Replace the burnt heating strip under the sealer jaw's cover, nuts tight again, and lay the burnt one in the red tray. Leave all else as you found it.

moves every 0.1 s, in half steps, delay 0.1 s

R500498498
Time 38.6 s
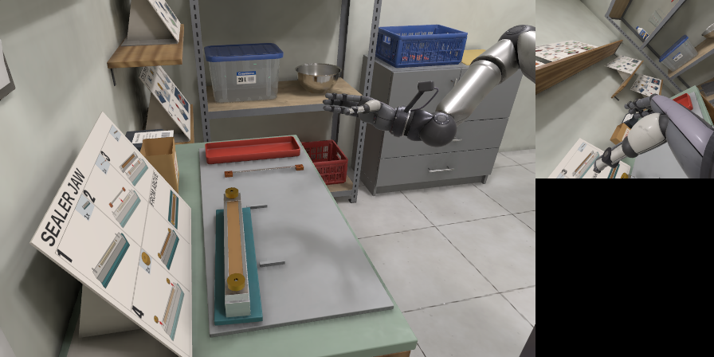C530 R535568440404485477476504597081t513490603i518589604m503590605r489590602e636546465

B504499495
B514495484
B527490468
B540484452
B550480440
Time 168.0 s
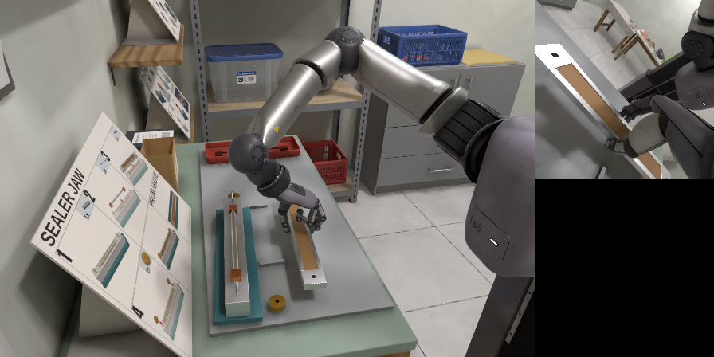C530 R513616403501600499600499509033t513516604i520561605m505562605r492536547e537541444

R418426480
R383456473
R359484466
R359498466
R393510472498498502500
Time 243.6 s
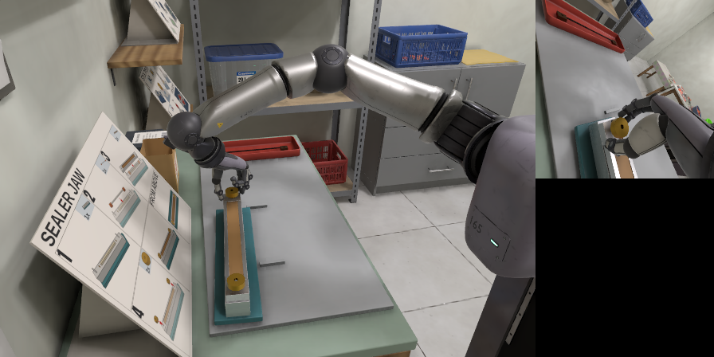C530 R478614430499600500570501571037t513514604i520564606m505564605r492534555e529547435

R501496496500346500500
R503498496500346500500
R503498494500344500500
R505498495500344500500
R503498494500344500500
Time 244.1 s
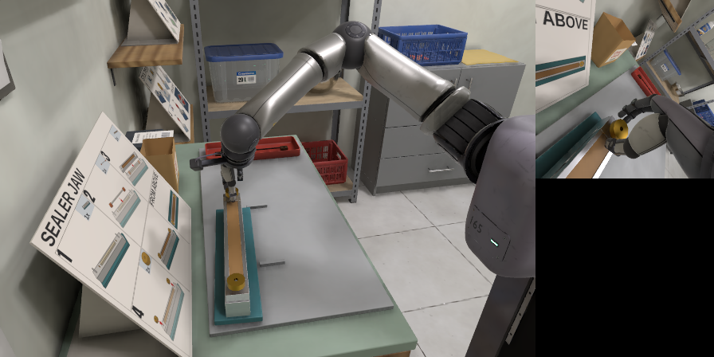C530 R478614430500600499458501591037t513514604i520564606m505564605r492534555e546541453

R503498494500346500500
R503498496502360502500
R503498496501404504500
hold
hold
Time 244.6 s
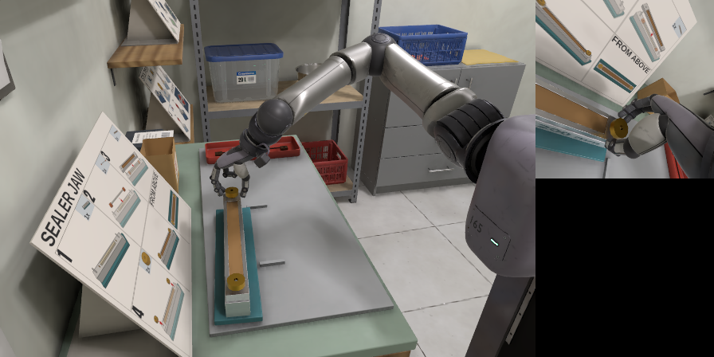C530 R478613430500600499402500519037t513514604i520564606m505564605r492534555e562552468

hold
hold
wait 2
Rt500505500i500494500m500496500
R500498498500504498500
R500498498500506498500t500505500i500494500m500496500
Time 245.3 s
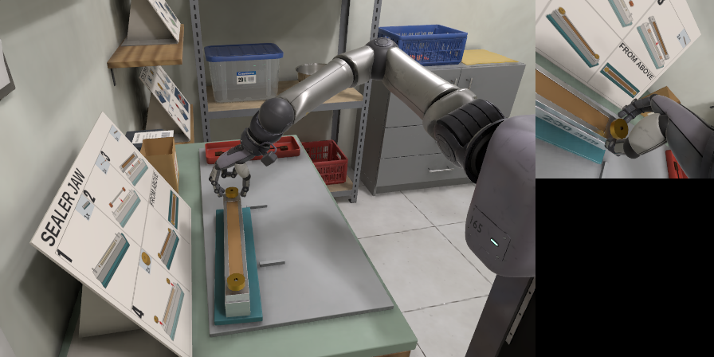C530 R478614430500600500401500516033t513516604i520561606m505562605r492534555e562552468

R500498498500512500500t500504500i500496500m500496500
R500498498500522500500t500504500m500496500
R500498498500540500500t499500500m500501500
R500500500500578500500t500506499i500496499m500498499r500500499
R500500500500616500500t501511497i499493498m500495498r500500497
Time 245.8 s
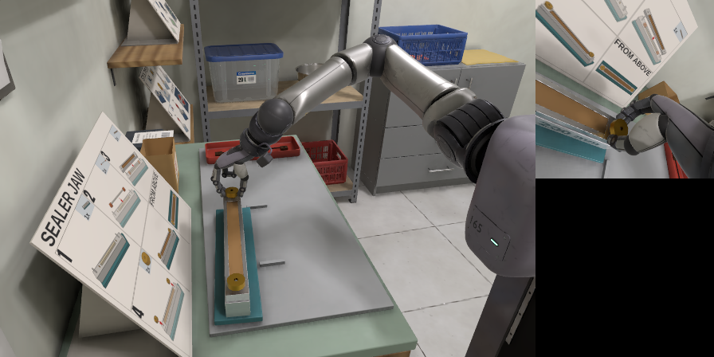C530 R478613430501600499405501531026t512520605i520557606m505559605r492534555e558548465

R500500500502642500500i499494498
R500498500502652500500t502512497i499493498m500494498e402462397
R500498500502656500500t502514496i499493498r500500498
R502498500502656500500t502516495i499492498m500494498r500500498
R502498498502656500500t502518495i498491498m500493498r500500498
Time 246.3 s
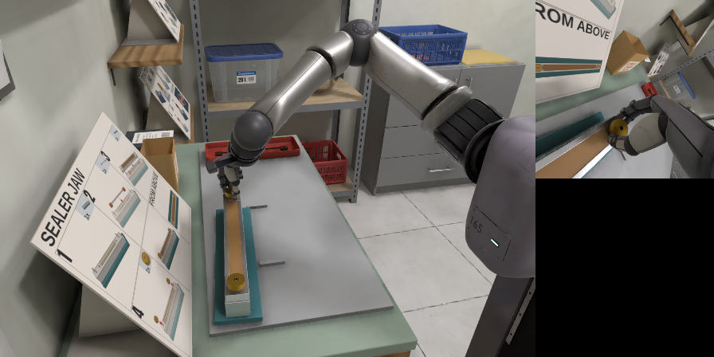C530 R478614430500600499476501597023t513521604i520555605m505557604r492534552e539540446

R502498498502656500500t502519494i498491497r500500498
R502498498500656500500t502521494i498489497m499491497r500500498
R502498498500656500500r500500498
R504498499500656500500r500501498
R504498499500656500500
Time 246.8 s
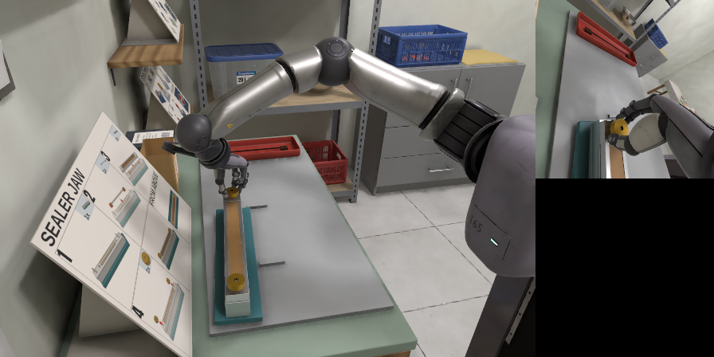C530 R478614430500600499569501572021t513522604i520555605m505557605r492534549e529546435

R505498497500656500500t502517494i498490497m500491497
R505498497500656500500t502516495i499491497m500492497r500501499
R503498496500656500500t502514496m500493498
R502500498500656500500r500501499
R502498498500656500500t501516496
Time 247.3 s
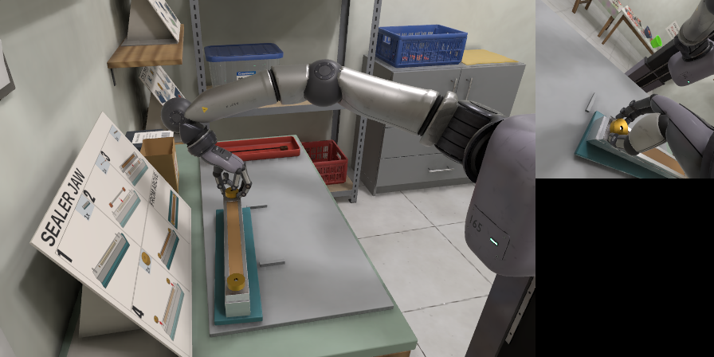C530 R478614430499600500592501460022t514522604i521555605m505557605r492535547e529556439

R502498498500656500500t501517495m500492497
R502498498500656500500
R503498496498658500500i498490497
R501500496498658500500
R501500496498656502500
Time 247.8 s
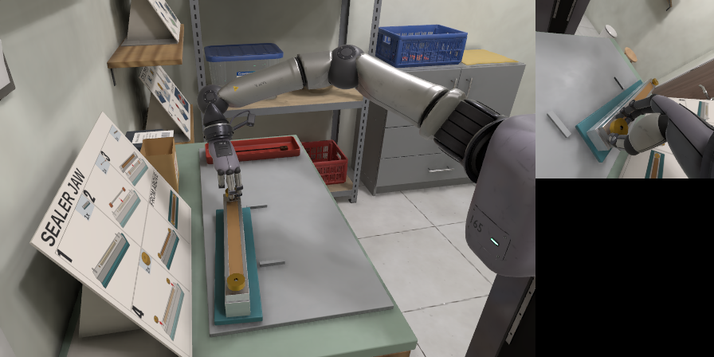C530 R478614430500600502516502401022t513522604i521555605m505558605r492536547e543552456

R501500496498650502500
R499500494499642504500
R499498496497606504500e544444500
R501498496497562504500t502519494m500491497
R500498498498526502500i498490497
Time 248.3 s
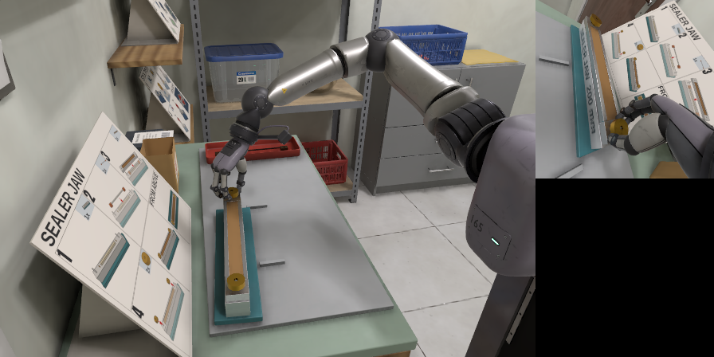C530 R478614430500600501420501440022t513522604i521555605m505557604r492536547e562544466

hold
hold
hold
R500498498500496500500t502513496i498493498m500494498
R500498498500488500500t500503500i500498500m500499500
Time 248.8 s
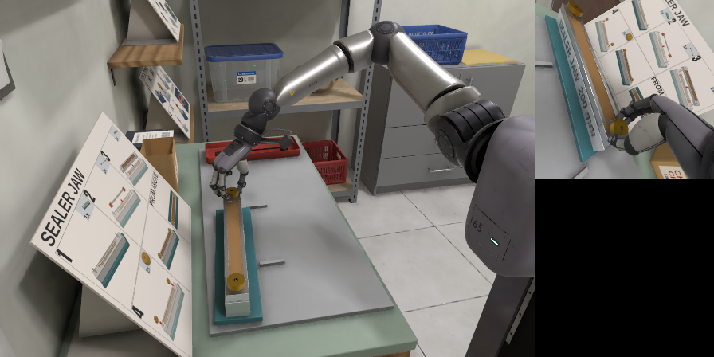C530 R478614430500600500416500445021t513522604i521555605m505557605r492536547e562543465

R500498498500470500500t500499500i500501500m500501500
R502500498500446500500t500498500i500502500m500503500
R502500500502412498500t500497500i500504500m500504500
R502500502502384500500t500495500i500507500m500506500r500500501
R500498502500362500500i500507500m500504500r500499504
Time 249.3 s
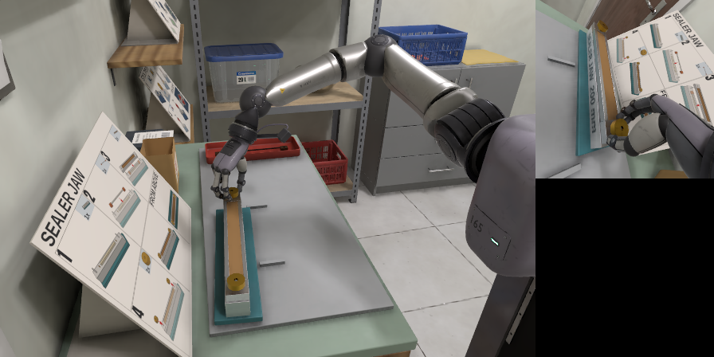C530 R479614430501600502447502415030t513518604i520559605m505561605r492536547e558552467

R500498498498352502500t500497500e398520437
R501496496496348499500r500499505
R501498494498346500500r500499505e390532407
R501500496498346500500
R503500496500346500500
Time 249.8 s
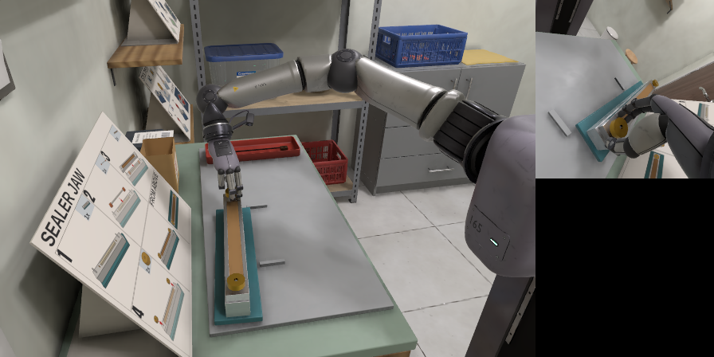C530 R478614430499600501539501408036t513515604i520564605m505564605r492534553e541555455

R502500498500346498500r500500501
R502498498502346498500r500500501
R500496500502346498500
R500496500504346501500e488460456
R500496502504346501500e504438472
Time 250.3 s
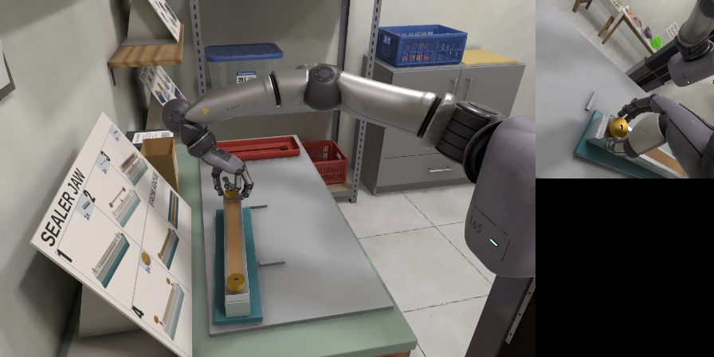C530 R478614430499600499600501503036t513515604i520564605m505564605r492534555e526557435

R502496500502348500500
R502496500502348500500
R502496500500348500500
R500496500500348500500
R501496496500348500500
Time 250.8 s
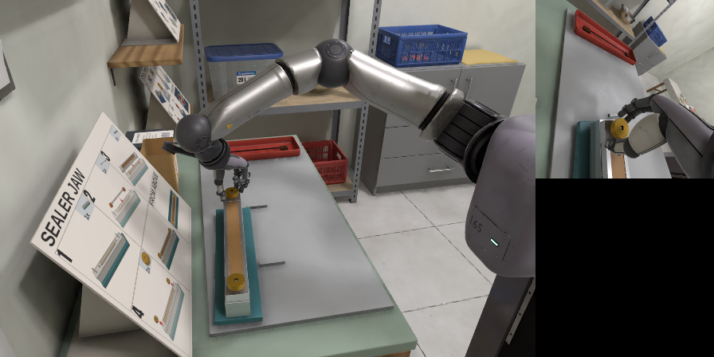C530 R478614430500600499543501590036t513515604i520564605m505564605r492534555e532544438

R503498494500348500500
R503498494500346500500
R503498494500346500500
R503498496500348500500
R505498495500348502500
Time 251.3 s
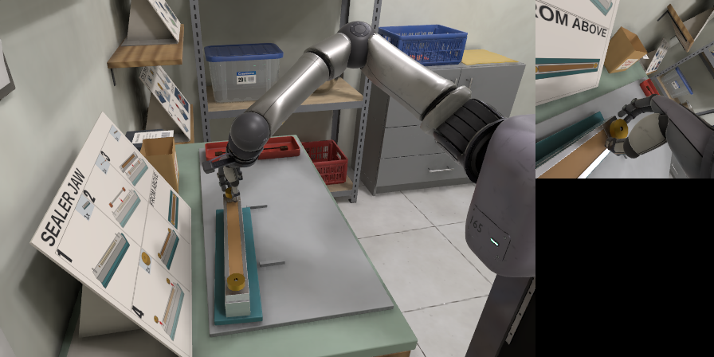C530 R478614430501600499449501586036t513515604i520564605m505564605r492534555e544541451

R505498495500354502500
R503498494502390502500
R501498496502438502500
hold
hold
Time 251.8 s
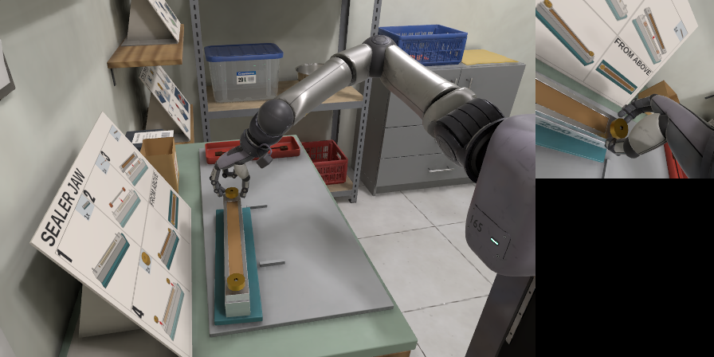C530 R478614429500600500403500523036t513515604i520564605m505564605r492534555e560551468

hold
hold
hold
R500498500500502500500t500503500i500497500m500498500
R500498500500504500500t500505500i500495500m500496500
R500498498500508500500
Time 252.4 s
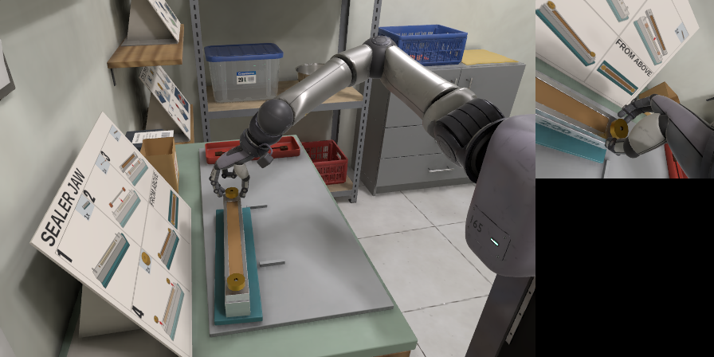C530 R478614430501600500403501523032t513517605i520562605m505562605r492534555e560551468

R502498498500512500500t500505500i500495500m501496500
R502498498500522502500t500504500i500496500m501496500
R500498498500540500500m500496500
R500500500500578500500t500506498i499497499m500498499r500500499
R500500500500614498500t501515496i499494498m499494498r500500497
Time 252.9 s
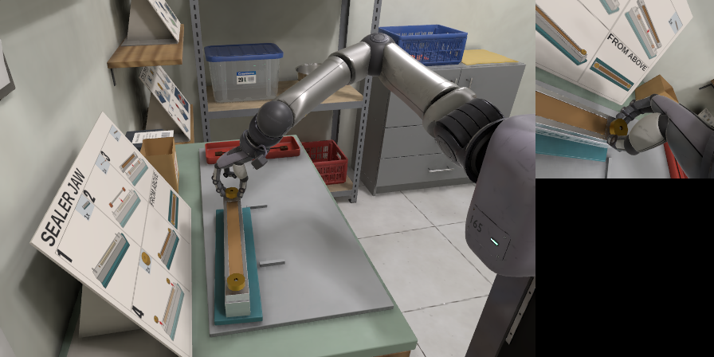C530 R478614430500600499408501538025t512520605i521557605m505558605r492534555e559549466

R498498498502640500500t502514496m500495498
R498498498502652500500
R498498500502654500500t503515496i499494499r500500498
R500498500502656500500t504517495i498493498m500495498r500500498
R500498500502656500500t505520494i498492498m499494498r500500498
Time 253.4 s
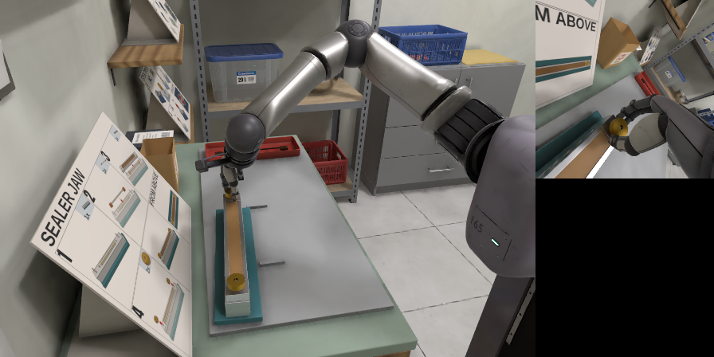C530 R478614430500600499492501600022t511522604i520556605m505557604r492534552e538540445

R500498500502656500500r500500498
R502498500502656500500r500500498
R502498500500656500500r500500498
R502498500500656500500r500501498
R504498501500656500500
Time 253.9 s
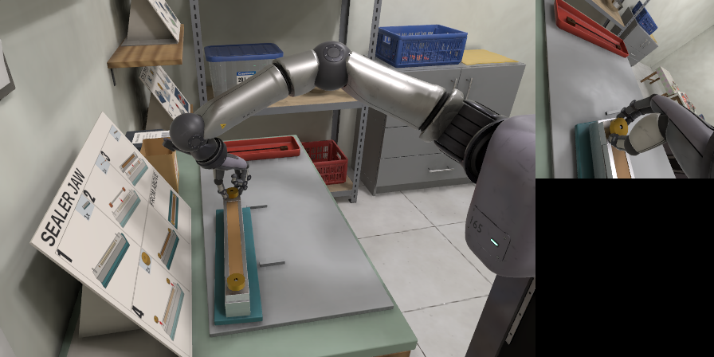C530 R478614430500600500586500551022t512522604i520557605m504557604r492534549e527549433

R504498501500656500500
R504498501500656500500
R504498501498656500500t503518494i499490497r500501499
R506498501498656500500
R506500501498656500500e569504611
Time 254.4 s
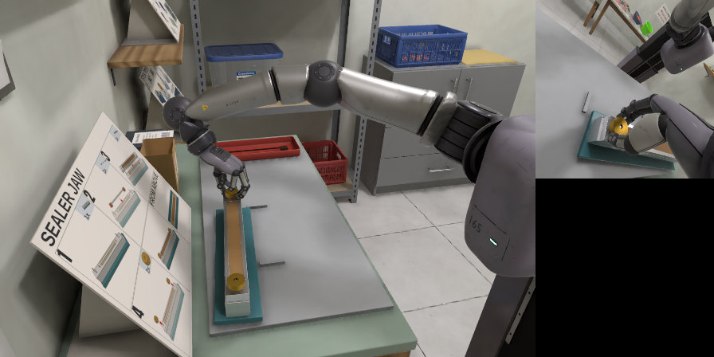C530 R478614430500600501585501447022t513522604i520557605m504556604r492536547e529556439

R504498499498656500500e591506624
R504498499498656502500
R504498499500656502500
R502498498498656502500
R503498496498648502500
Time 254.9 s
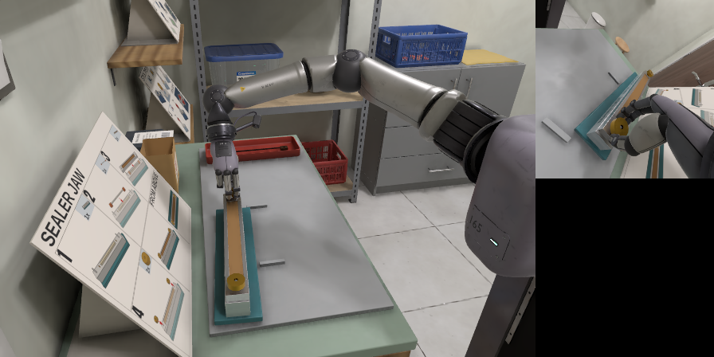C530 R478614430501600502491502400021t510523604i520556605m504557604r492536547e549556462

R501498494495608503500
R501498494495560503500
Rt509518495i498492498
hold
R499498496500502502500t511518494m500492497
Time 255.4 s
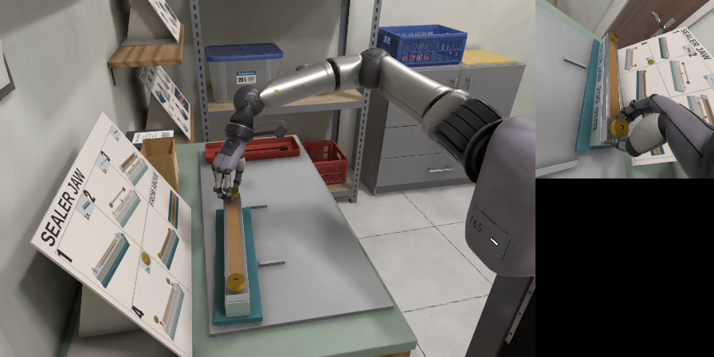C530 R479614430501600500446500416021t508522604i520556605m505557604r492536547e559558469

hold
R501496496t506511498i499496499m500496499
Rt500501500i500499500m500499500
R500494498t499499500i500501500m500501500
R500492498t499498500i500503500m500503500
R500486498t500498500i500504500m500504500
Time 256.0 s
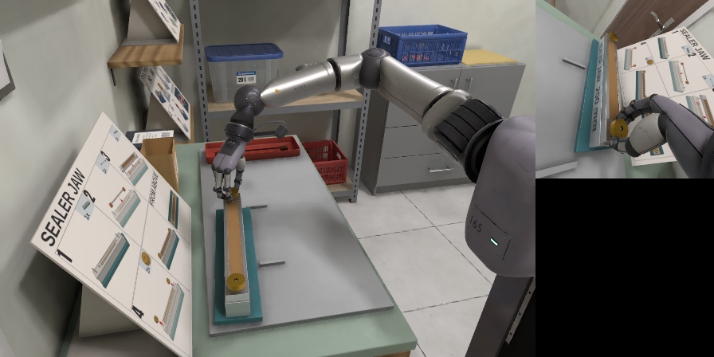C530 R479614430500600500446500416026t508519604i520557605m505559605r492536547e559558469

R500474498t501493500i500508500m500508500r500499502
R506456499505496507500t503484500i500516501m500515501r500499504
R518432501514484518500t503478500i500522500m500522500r500499504
R534420501522470531500t503480500i500521500m500520500r500499505
R548418501530456543500t502487500m500512500r500499504
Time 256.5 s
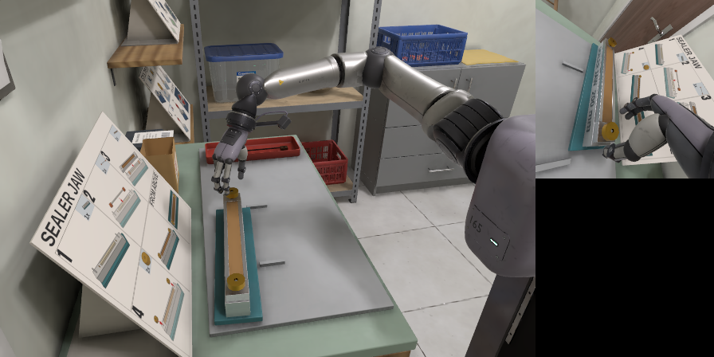C530 R480606430495600504450500414063t510502605i520576606m505578606r492535551e561557470

R556424502535448550500r500499504
R558430504539444554500t501499500
R558432506538444556500e550584517
R560434507538444556500e549574511
R555440508537450550500
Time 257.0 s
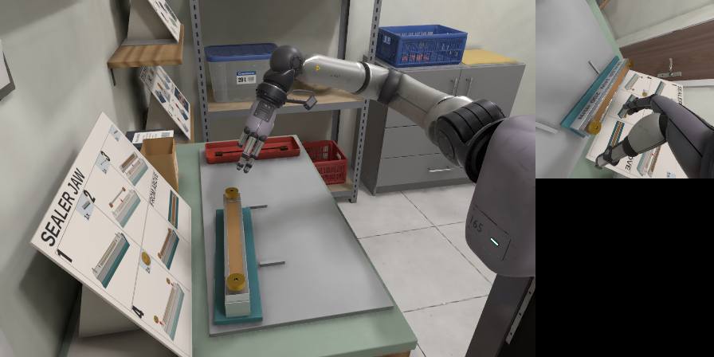C530 R491589431451585519486513402080t512493604i520586605m505586606r492534555e575573475

R545452509531460541500
R530466504522472527500
hold
hold
hold
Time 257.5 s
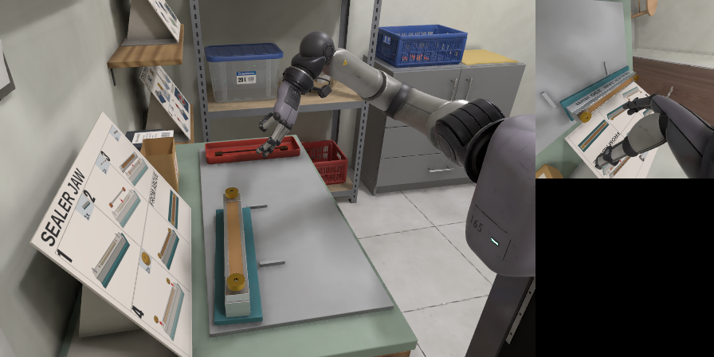C530 R496582432432571519501527404080t512493604i520586605m505586606r492534555e579579475

R500498498500500500500
hold
hold
hold
hold
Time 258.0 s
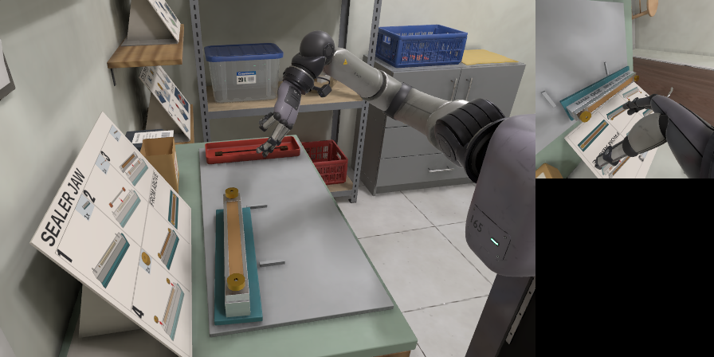C530 R496582433432571519501527404080t512493604i520586605m505586606r492534555e579579475

hold
hold
hold
hold
hold
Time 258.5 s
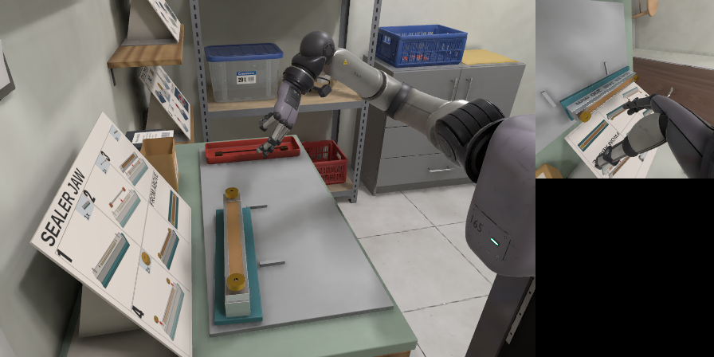C530 R496582433432571519501527404080t512493604i520586605m505586606r492534555e579579475

done
